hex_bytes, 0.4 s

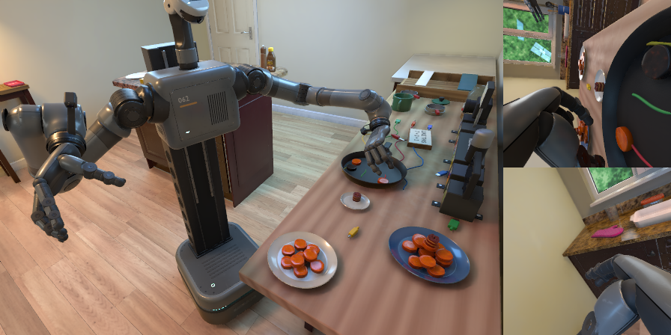R -299 284 359, 79 46 -40, -49 9 -87, 96, tips 17 -13 122, 29 106 123, 6 107 125, -18 107 121. L 408 508 745, 36 69 -62, 79 13 60, 28, tips 17 -16 123, 26 -77 125, 6 -44 75, -13 -40 67. Camera 576, -4 54 84, 100 7 0

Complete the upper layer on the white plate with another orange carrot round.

80080080080080080000080080080080080080080080080080080080085B82F83284F7DE83DB67800800800800800800800800800800800800
